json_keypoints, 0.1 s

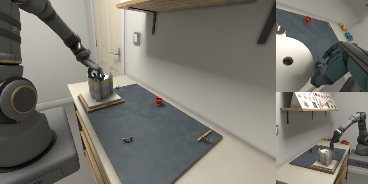R 346 231 165, 4 4 -100, 51 -86 -1, 22, tips 14 15 91, 14 63 92, 6 37 62. Base. Camera 169 -379 409, 53 72 -45, 82 -57 5
{"arm": {"points": [341.2, 226.9, 285.1, 335.5, 249.5, 165.5, 356.8, 213.3, 165.1], "thumb": [13.8, 15.4, 91.0], "index": [13.5, 63.1, 92.0], "middle": [5.7, 36.8, 61.6]}, "base": [0.0, 0.0, 0.000]}

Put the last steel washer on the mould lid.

{"arm": {"points": [366.2, 239.6, 310.0, 358.4, 261.3, 190.3, 382.3, 226.6, 189.9], "thumb": [13.8, 15.3, 91.0], "index": [13.6, 62.7, 91.9], "middle": [5.7, 36.8, 62.5]}, "base": [0.1, -0.1, 0.000]}
